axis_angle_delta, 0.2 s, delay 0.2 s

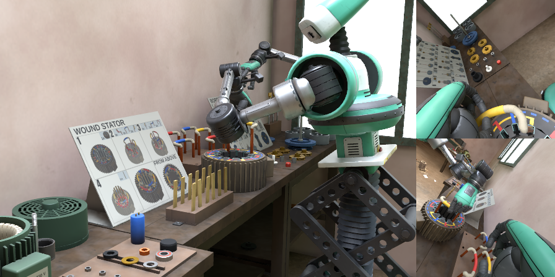R 508 -310 1063, 5 28 -96, 16 94 29, 12, tips 17 28 106, 17 66 108, 6 43 74, -10 40 66, -22 39 59. L 414 -84 952, -4 12 -99, -2 99 13, 1, tips 18 -35 106, 19 -56 108, 6 -45 63, -10 -42 56, -22 -42 51. Base. Camera -332 1619 1250, 46 -87 -18, -88 -47 1

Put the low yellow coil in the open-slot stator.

right position: 0.0 0.0 0.0; gripper: 1.3; thumb: 0.0 0.0 0.0; index: 0.0 0.0 0.0; middle: 0.0 0.0 0.0; ring: 0.0 0.0 0.0; little: 0.0 0.0 0.0
left position: 0.0 0.0 -1.5; rotation: 0.81 -0.59 0.04 0.1; gripper: 0.0; thumb: 0.2 -1.8 -1.1; index: 0.4 1.7 -1.2; middle: 0.0 0.1 0.0; ring: 0.0 0.0 0.0; little: 0.1 0.1 0.1
